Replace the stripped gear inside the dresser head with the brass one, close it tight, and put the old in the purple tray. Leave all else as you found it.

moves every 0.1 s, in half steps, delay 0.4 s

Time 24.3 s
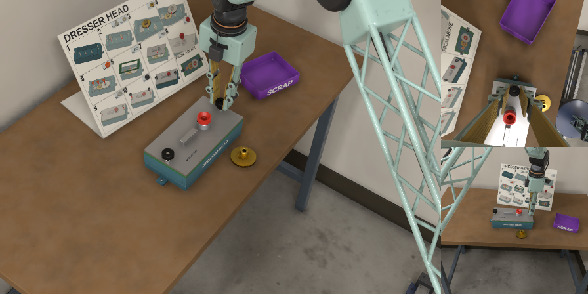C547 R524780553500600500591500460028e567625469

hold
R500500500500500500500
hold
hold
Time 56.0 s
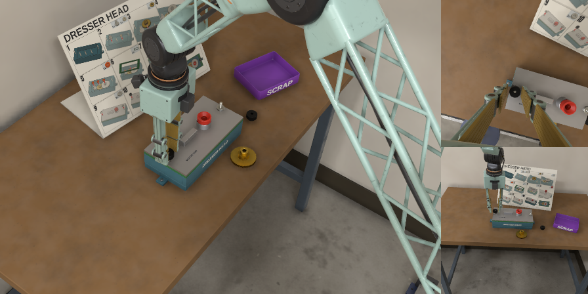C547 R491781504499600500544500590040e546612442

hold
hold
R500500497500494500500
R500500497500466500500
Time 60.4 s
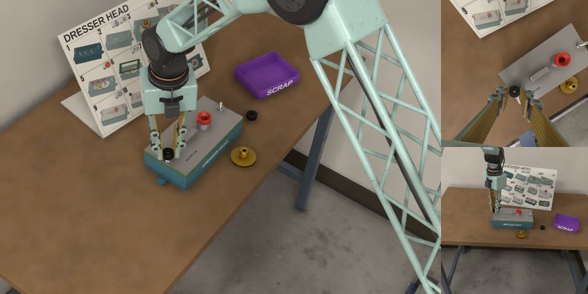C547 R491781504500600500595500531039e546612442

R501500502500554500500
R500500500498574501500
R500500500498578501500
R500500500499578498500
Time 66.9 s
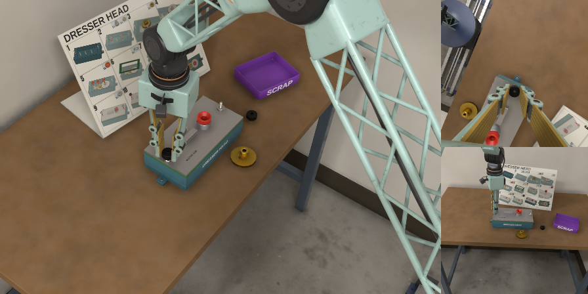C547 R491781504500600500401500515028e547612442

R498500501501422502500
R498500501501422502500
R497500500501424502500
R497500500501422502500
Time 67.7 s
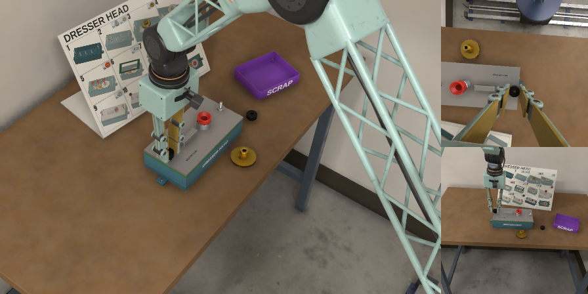C547 R492781504500600500451500413028e547612442

R497500500501422502500
R497500500501424502500
R497500500501424502500
R496500498501422502500
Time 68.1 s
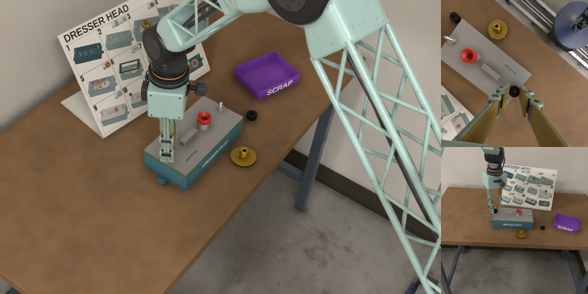C547 R492781505500600500509500400028e547612442

R496500498500422503500
R496500498500424503500
R499500498501424502500
R499500498501422502500
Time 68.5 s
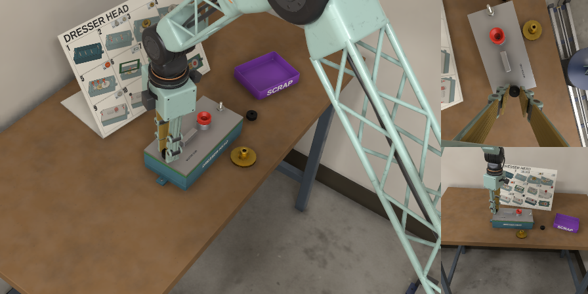C547 R492781505500600500564500423028e546612442

R498500497501422502500
R498500497501424502500
R498500497500426503511
R499500498498450501500
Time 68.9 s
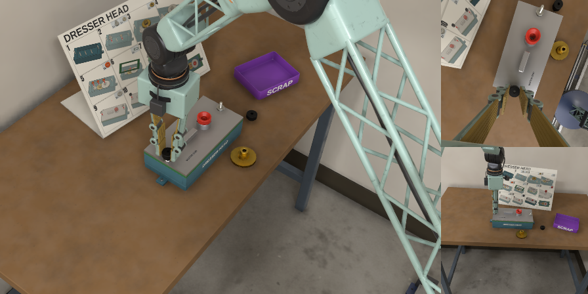C547 R491781505500600500596500473028e547612442

R499500498500480500500
hold
R500500500501504502500
R500500500498530501500
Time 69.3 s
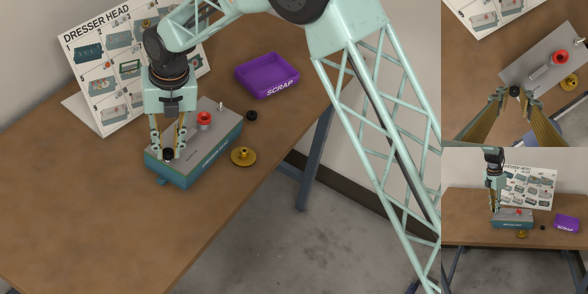C547 R491781505500600500596500529031e547612442

R500500500498560501500
R500500500500574500500
R502500499500578500500
R500500500500578500500
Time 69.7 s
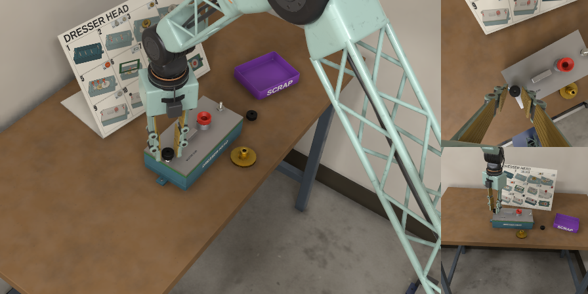C547 R491781504499600500596500530040e547612442

R500500500500576500500
R500500500500576500500
R500500500498578501500
R500500500498578501500
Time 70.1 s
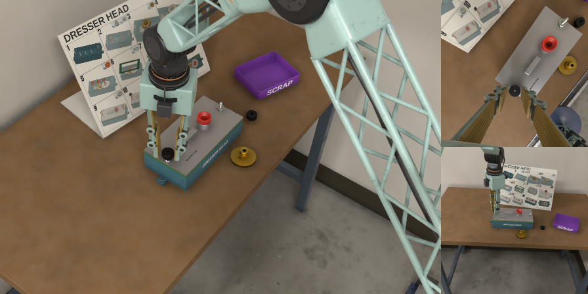C547 R491781504499600500596501473040e547612442

R500500500500576500500
R500500500499576498500
R500500500499576498500
R500500500500578500500
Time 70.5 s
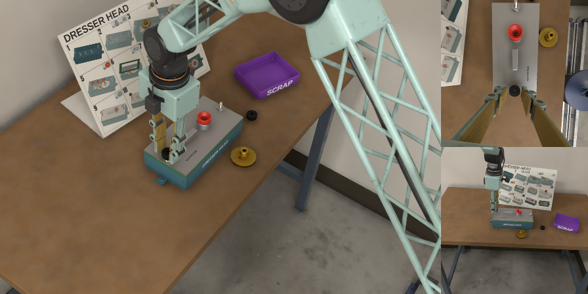C547 R491781504499600500564501423040e547612442

R500500500500578500500
R500500500500576500500
R500500500498576501500
R500498500498576501500
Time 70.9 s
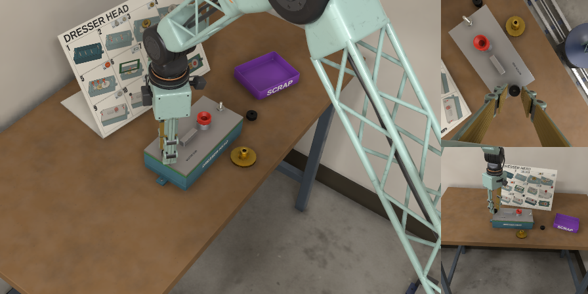C547 R491781505500600500509500400040e547612442

R500500500500578500500
R500502500500578500500
R500500500500576500500
R500500500500576500500
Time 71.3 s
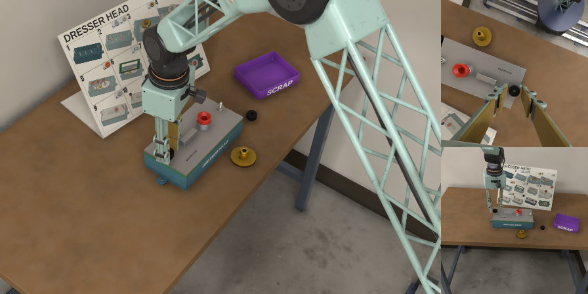C547 R491780504499600500451500413040e547612442

R500500500498576501500
R500500500498578501500
R500500500500578500500
R500500500499576498500
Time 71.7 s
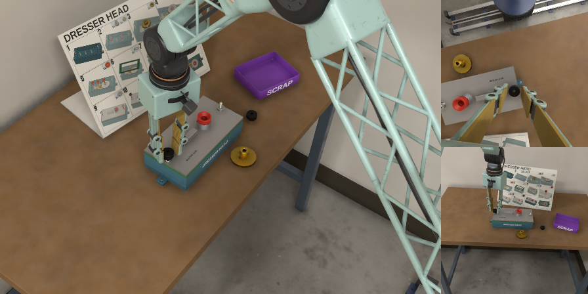C547 R491781505499600500410500456040e547612442

R500500500500576500500
R500500500500576500500
R500498500498578501500
R498500501498578501500
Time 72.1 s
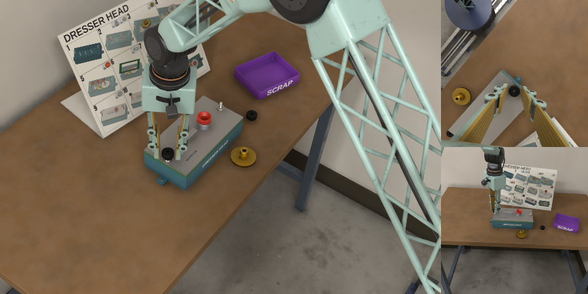C547 R491781504499600500401499515040e547612442

R500500500500576500500
R500500500500576500500
R500500500500576500500
R500500500500578500500
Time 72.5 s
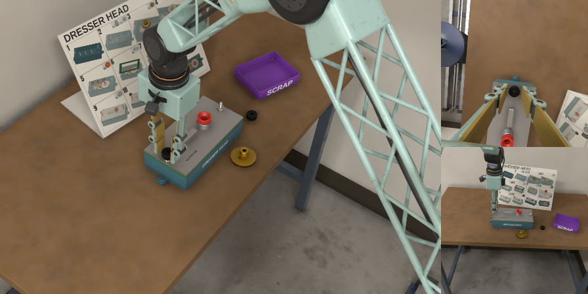C547 R491780505499600500427499569040e547612442

R500500500498578501500
R500500500498576501500
R500500500500576500500
R500500500500562500500
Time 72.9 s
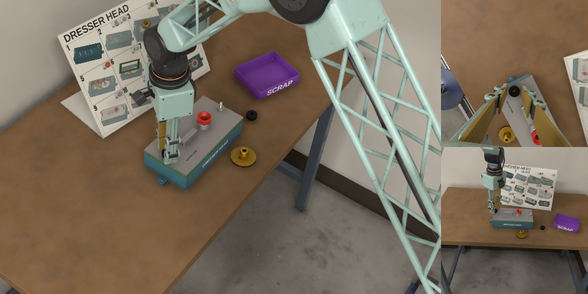C547 R491781505499600500479499598040e547612442

R500500500500530500500
hold
hold
hold
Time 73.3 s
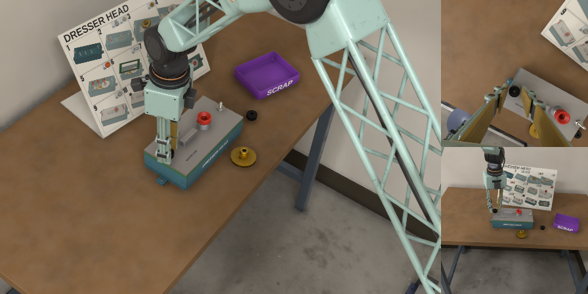C547 R491781504499600500537500593040e547612442

R500500500500500500478
hold
hold
hold
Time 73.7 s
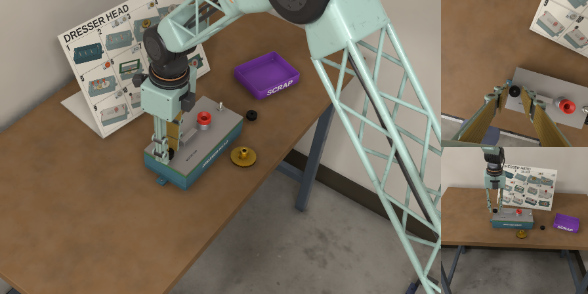C547 R491781505499600500544500590040e547612442

hold
hold
R500500500500484500500
R500500500500452500500
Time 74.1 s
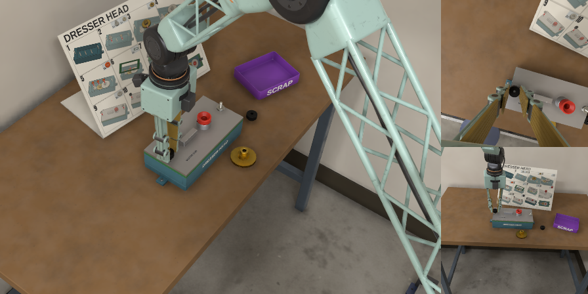C547 R491781505499600500544500590029e547612442

R500500500500430500500
R500500500500424500500
R500500500500424500500
R500500500502424499500
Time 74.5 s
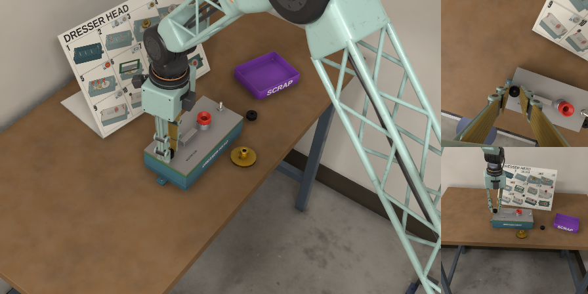C547 R491781505499600500528500596028e547612442

R500500500502422499500
R500500500500422500500
R500500500501422502500
R500500500503422500500
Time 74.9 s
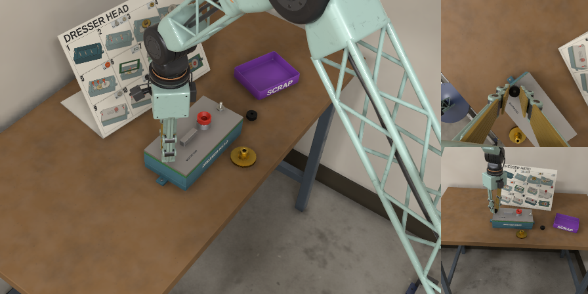C547 R491781504499600500469500595028e547612442

R501500502502424499500
R500500503501424502500
R500500503501422502500
R498500501503422500500
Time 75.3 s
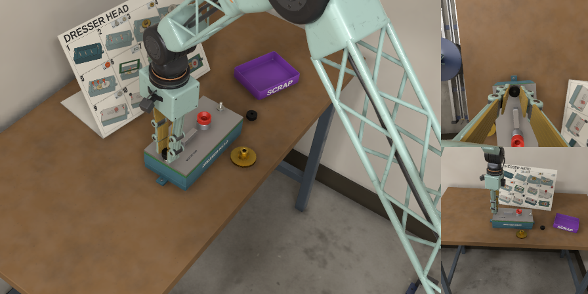C547 R491780504499600500420500560028e547612442

R498500501503424500500
R498500501503424500500
R498500501503422500500
R498500501501422502500
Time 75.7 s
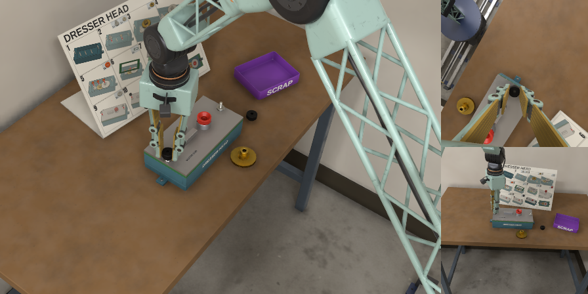C547 R491780504500600499400500504028e547612442

R498500501501422502500
R498500501501422502500
R497500502501424502500
R497500502501424502500
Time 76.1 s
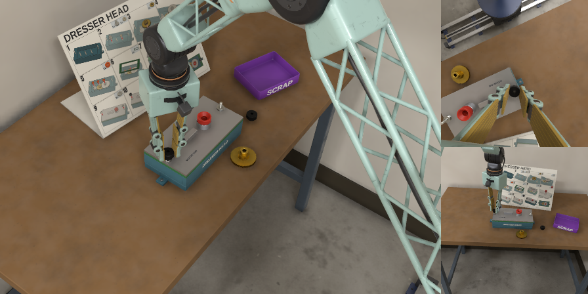C547 R492780504500600499415499447028e547612442

R497500502501422502500
R497500500501422502500
R497500500501424502500
R497500500501424502500
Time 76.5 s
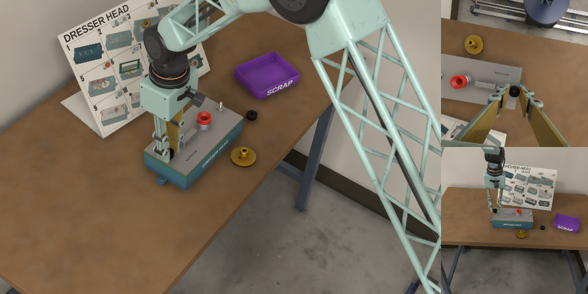C547 R492780504500600499461499408028e547612442

R497500500501422502500
R497500500501422502500
R497500500501424502500
R497500500501422502500
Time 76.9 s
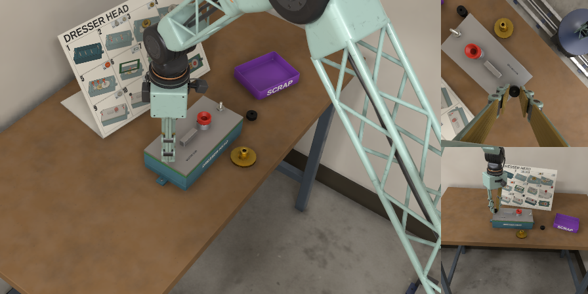C547 R492780505500600500519500402028e547612442

R497500500501422502500
R497500500501424502500
R498500497501424502500
R498500497501422502500
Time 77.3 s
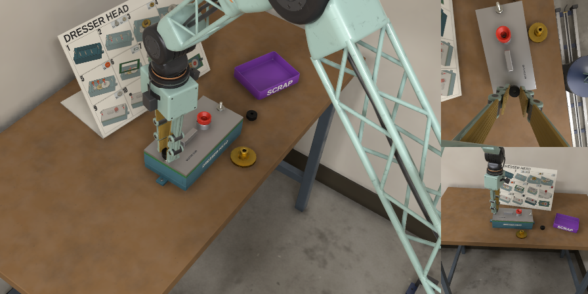C547 R492780505500600500572500431028e547612442

R499500498501422502500
R499500498501422502500
R499500498501430502511
R499500498500458503500
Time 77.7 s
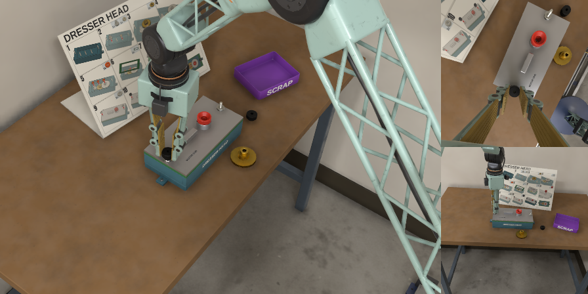C547 R491780505500600500599500484028e547612442

R499500498498486501500
hold
R500500500500506500500
R500500500500534500500
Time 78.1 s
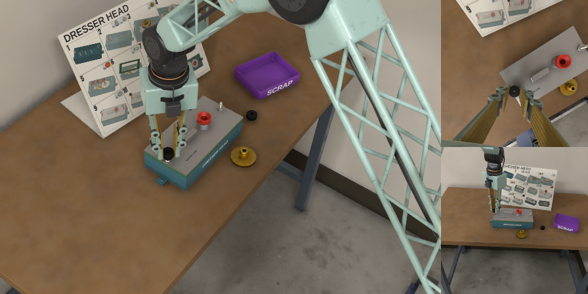C547 R491780505499600500595501532039e547612442

R500500500500564500500
R500500500500576500500
R500500500500578500500
R500500500500578500500
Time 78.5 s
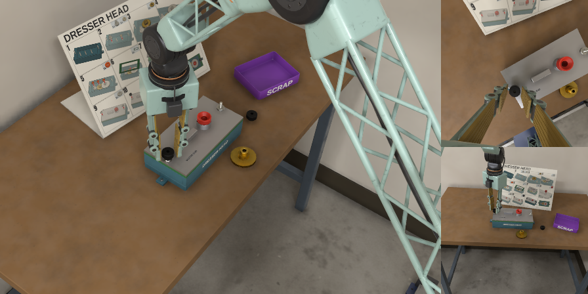C547 R491780505499600500597501522040e547612442

R500500500500578500500
R500500500500578500500
R500500500500576500500
R500500500498576501500
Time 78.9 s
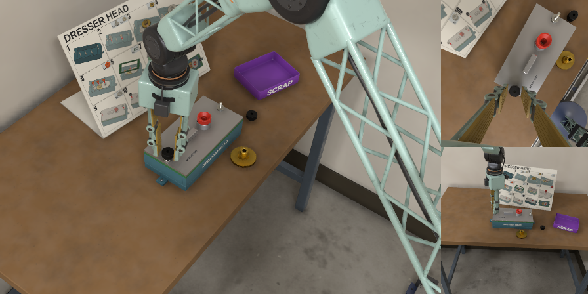C547 R491780505499600500593501463040e547612442

R500500500498578501500
R500500500500578500500
R500500500500576500500
R500500500500576500500
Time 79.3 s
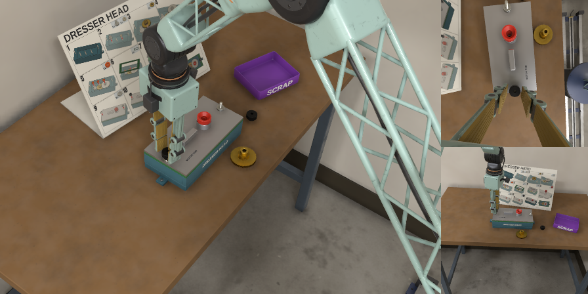C547 R491780505499600500556501417040e547612442

R500500500500576500500
R500500500497576500500
R500500500498576501500
R500500500500578500500
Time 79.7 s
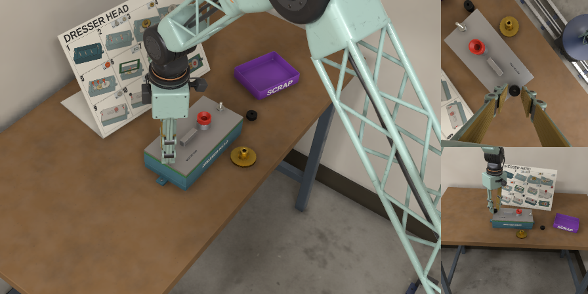C547 R491780505499600500498500400040e547612442

R502498499500578500500
R500500500500576500500
R500502500500576500500
R500500500498576501500
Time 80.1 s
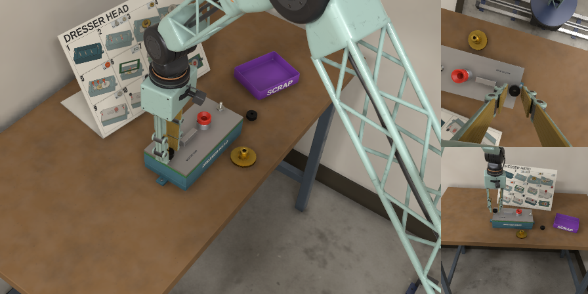C547 R491780505499600500442500419040e547612442

R500500500498578501500
R500500500499578498500
R500500500499576498500
R500500500500576500500
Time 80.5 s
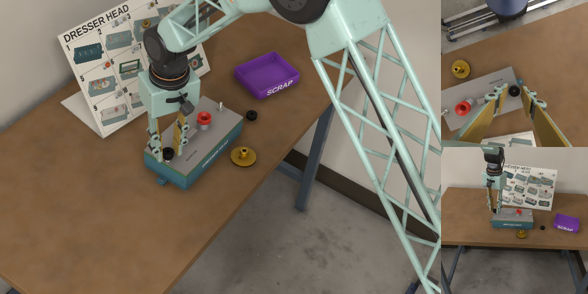C547 R491780504499600500406499466040e547612442

R500500500500576500500
R500500500498578501500
R500500500498578501500
R500500500500576500500
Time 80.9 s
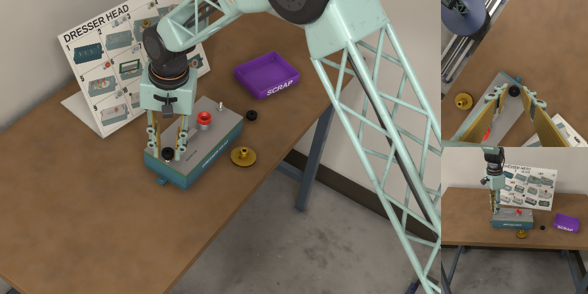C547 R491780505500600500403500525040e547612442

R500500500500576500500
R500500500500578500500
R500498500500578500500
R500500500500576500500
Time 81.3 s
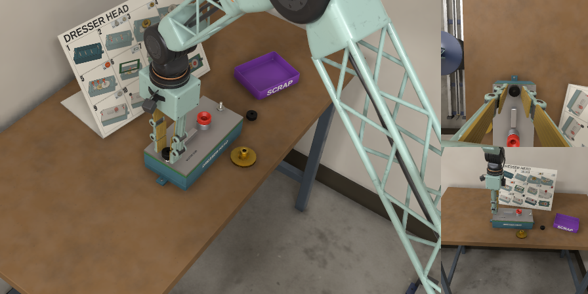C547 R491780505499600500435500576040e547612442

R500500500500576500500
R500500500498576501500
R500500500498576501500
R500500500500556500500
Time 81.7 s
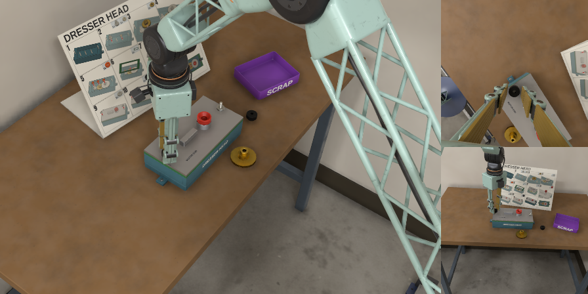C547 R491780505499600500490500599040e547612442

R500500500500524500500
R500500500
hold
R500500500500498500478
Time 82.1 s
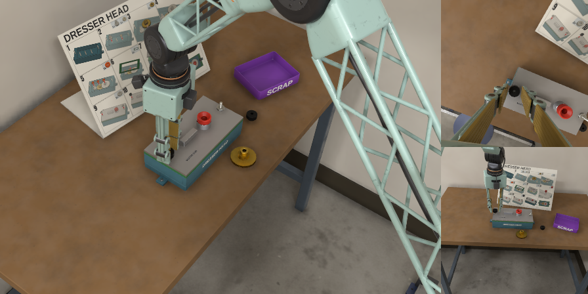C547 R491780505499600500542500591040e547612442

hold
R500500500
hold
hold
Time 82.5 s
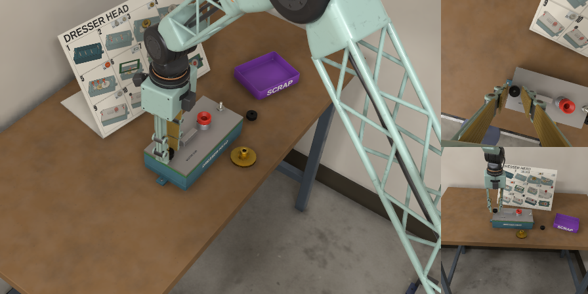C547 R491780505499600500544500590040e547612442

R500500500500480500500
R500500500500446500500
R500500500502426499500
R500500500502422499500
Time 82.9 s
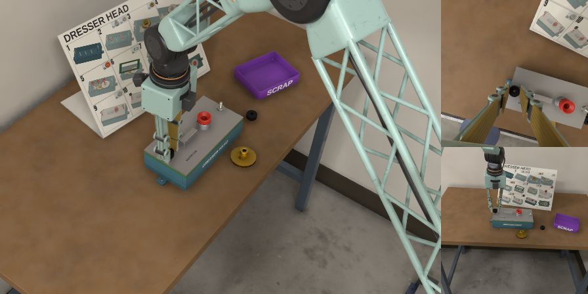C547 R491780505499600500543500590028e547612442

R500500500502422499500
R500500500502422499500
R500500500500422500500
R500500500501422502500
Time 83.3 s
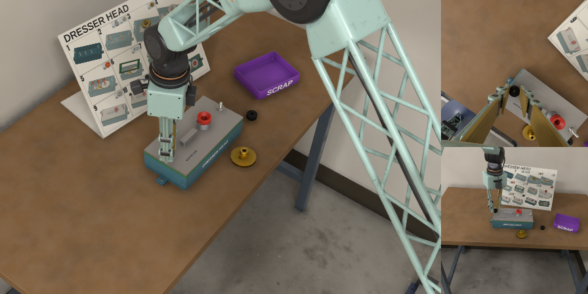C547 R491780505499600500495500600028e547612442

R500500500503422500500
R500500500503424500500
R500500500503424500500
R500500500501422502500
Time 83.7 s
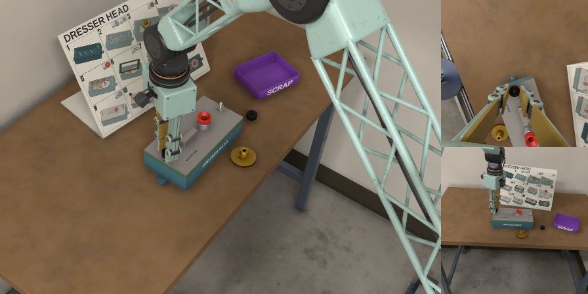C547 R491780505499600499438500579028e547612442

R498500501501422502500
R498500501503422500500
R498500501503422500500
R498500501501422502500
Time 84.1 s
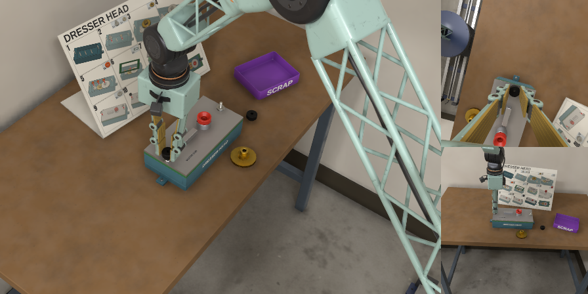C547 R491780504499600500405499530028e547612442

R498500501501422502500
R498500501501422502500
R498500501501424502500
R498500501501424502500
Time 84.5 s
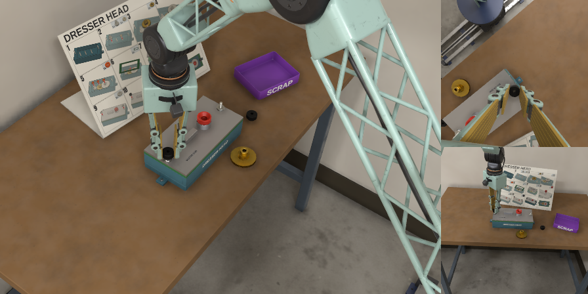C547 R491780504500600500405499470028e547612442

R498500501501422502500
R498500501501422502500
R498500501501422502500
R498500501501422502500
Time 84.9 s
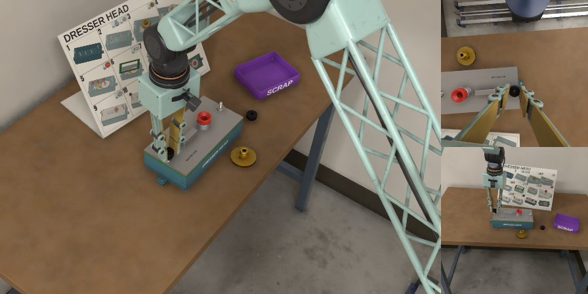C547 R491780505500600500439499421028e547612442

R498500501501422502500
R497500500501422502500
R497500500501424502500
R498500501501424502500
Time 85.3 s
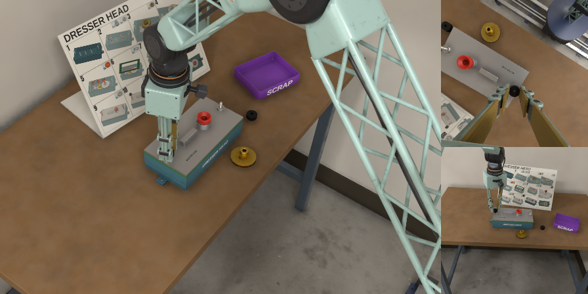C547 R491780505500600500496500400028e547612442

R498500501501422502500
R499500498501422502500
R499500498501422502500
R500500500501422502500
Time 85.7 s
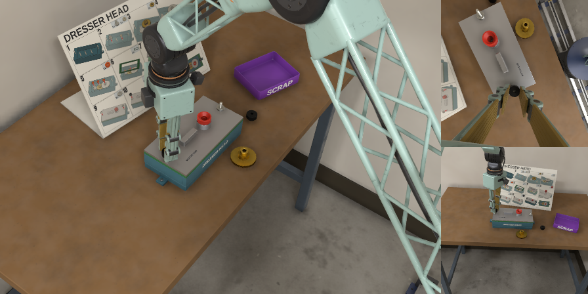C547 R491780505500600500553500415028e547612442

R500500500500434500500
R500496500500464500500
R500496500500490500500
R500496500
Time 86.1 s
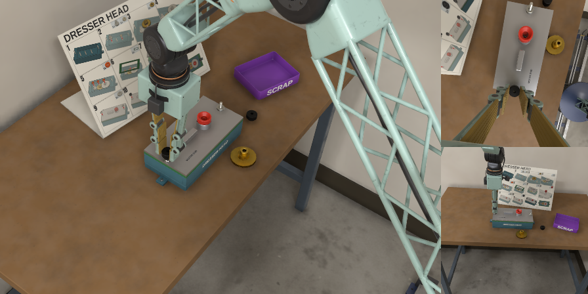C547 R491780505499600500592501461028e547612442

hold
hold
R500484500
R497468500
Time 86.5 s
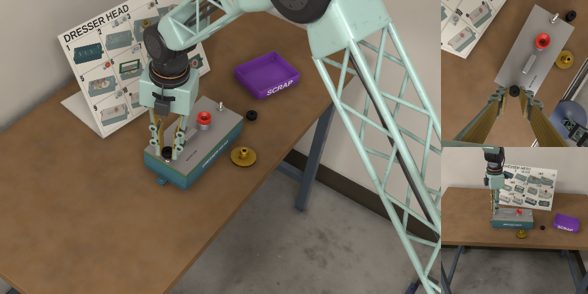C547 R491779505499600500597501477028e547611442

R488458501
R475462503
R450476507
R427496509
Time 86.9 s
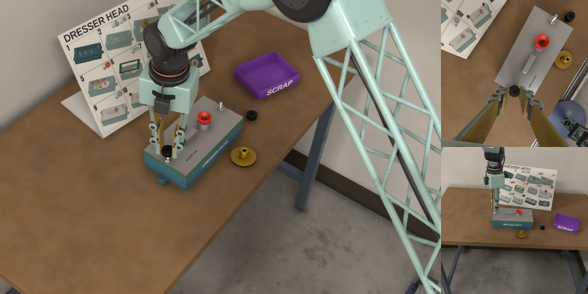C547 R491776505499600500597501477028e548609440

R415526513
R415546513
R421562511
R433572510502500503500
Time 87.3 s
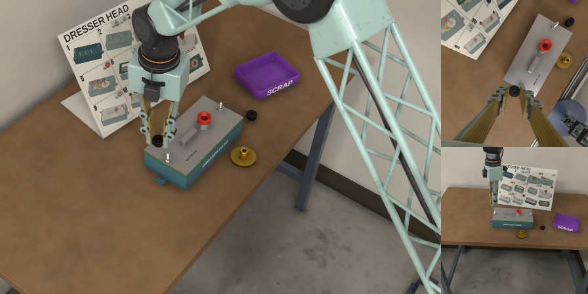C547 R481770506500600500597500477028e544612439

R449574508
R466572505
R482562503
R491552502
